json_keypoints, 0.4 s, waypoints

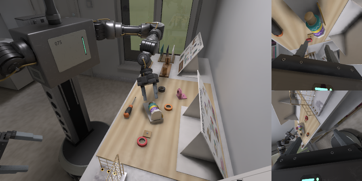R 378 -408 193, 42 65 -63, -17 -63 -76, 110. L 543 117 145, 48 -49 -73, 87 20 45, 57. Base. Camera 825 -440 641, -45 67 -59, 84 55 -2
{"right": {"points": [327.3, -486.7, 269.0, 388.6, -367.6, 242.9, 366.9, -449.0, 143.9]}, "left": {"points": [485.6, 175.1, 232.9, 576.9, 124.2, 162.6, 509.9, 109.1, 128.4]}, "base": [0.0, 0.0, 0.000]}

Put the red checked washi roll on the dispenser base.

{"right": {"points": [327.5, -487.5, 269.3, 388.8, -368.3, 243.3, 367.2, -449.7, 144.3]}, "left": {"points": [507.0, 114.4, 235.8, 583.3, 33.5, 173.6, 535.9, 77.4, 117.3]}, "base": [0.3, 0.0, 0.001]}
